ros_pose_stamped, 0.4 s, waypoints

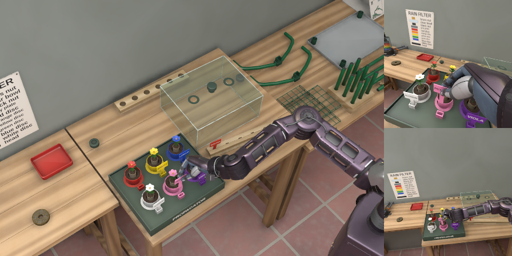R 611 113 153, 32 49 -81, 92 -36 14, 0, tips 13 34 105, 20 44 106, 5 44 106, -8 36 47, -18 35 43. Base. Camera 142 793 1511, 33 -50 -80, -81 -58 3
pose: {position: {x: 0.6112, y: 0.1133, z: 0.1532}, orientation: {x: -0.775, y: -0.552, z: -0.285, w: 0.114}}
gripper: {position: 0.0000}
thumb: {thumb_x: 0.0134, thumb_y: 0.0340, thumb_z: 0.1051}
index: {index_x: 0.0202, index_y: 0.0445, index_z: 0.1058}
middle: {middle_x: 0.0054, middle_y: 0.0441, middle_z: 0.1057}
ring: {ring_x: -0.0081, ring_y: 0.0356, ring_z: 0.0471}
little: {little_x: -0.0183, little_y: 0.0349, little_z: 0.0425}
base: {forward: 0.0000, left: 0.0000, turn_left: 0.000}

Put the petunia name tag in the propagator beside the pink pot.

pose: {position: {x: 0.6106, y: 0.1136, z: 0.1233}, orientation: {x: -0.775, y: -0.552, z: -0.286, w: 0.115}}
thumb: {thumb_x: 0.0149, thumb_y: 0.0448, thumb_z: 0.1016}
index: {index_x: 0.0189, index_y: 0.0391, index_z: 0.1038}
middle: {middle_x: 0.0051, middle_y: 0.0388, middle_z: 0.1033}
ring: {ring_x: -0.0082, ring_y: 0.0349, ring_z: 0.0478}
little: {little_x: -0.0181, little_y: 0.0350, little_z: 0.0424}
base: {forward: 0.0001, left: -0.0001, turn_left: 0.000}
